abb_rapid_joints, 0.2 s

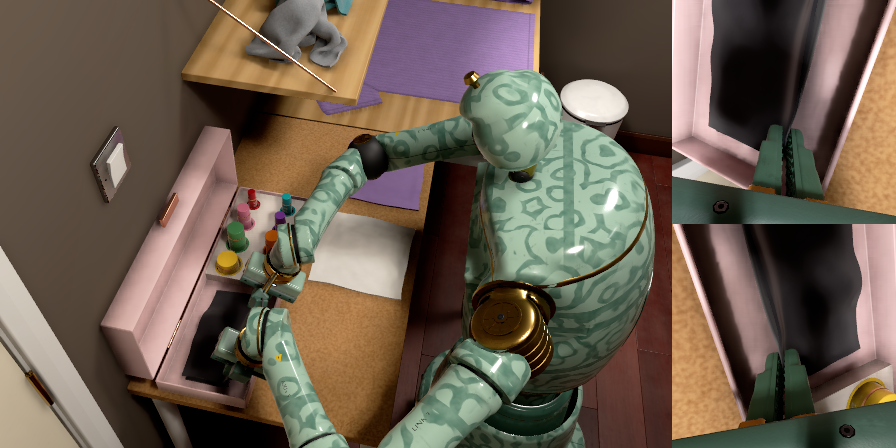R joints 86 -6 -79 78 80 -107 21, 569 113 29, 40 9 -91, 91 1 40, 4. L joints 77 58 -68 115 85 -91 -8, 567 266 29, 41 -6 -91, -91 -1 -41, 6. Torso joints 190. Base. Camera 275 775 1113, 13 -63 -76, -98 -22 2
T_ROB_R: MoveAbsJ [86.2,-5.6,-78.8,77.7,80.0,-107.2,20.8], vmax, fine, tool0;
T_ROB_R: g_MoveTo 4.2;
T_ROB_L: MoveAbsJ [77.2,58.0,-67.9,114.8,85.1,-91.5,-8.0], vmax, fine, tool0;
T_ROB_L: g_MoveTo 5.8;
Set_torso [190.0];
Set_base [0.0,0.0,0.0];

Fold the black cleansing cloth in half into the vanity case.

T_ROB_R: MoveAbsJ [86.1,-5.7,-78.8,77.4,79.8,-106.9,20.5], vmax, fine, tool0;
T_ROB_R: g_MoveTo 1.1;
T_ROB_L: MoveAbsJ [77.1,57.9,-67.9,114.6,85.1,-91.4,-8.1], vmax, fine, tool0;
T_ROB_L: g_MoveTo 7.3;
Set_base [-0.2,0.0,0.0];
